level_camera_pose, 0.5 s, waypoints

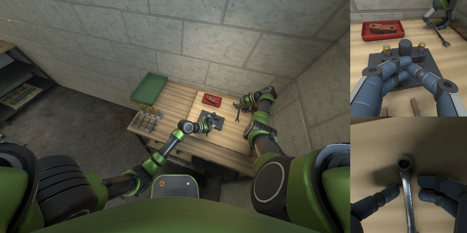R 512 762 538, 1 100 5, 91 1 -42, 24, tips 0 -21 129, 12 20 130, -12 21 130. L 239 673 394, 57 47 67, 76 0 -65, 0, tips 0 5 145, 12 -4 146, -12 -5 146. Base. Head 0 58. Camera 779, 0 85 53, 100 0 0
R628690385501600505591501458024t500500500i500500500m500500500 L560668349557547567576500435000t500500500i500500500m500500500 B500500500 E500500

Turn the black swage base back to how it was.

R628681384501600505591501458025m500500501 L560668349557547567576500435001t500499499i500501500m500502499
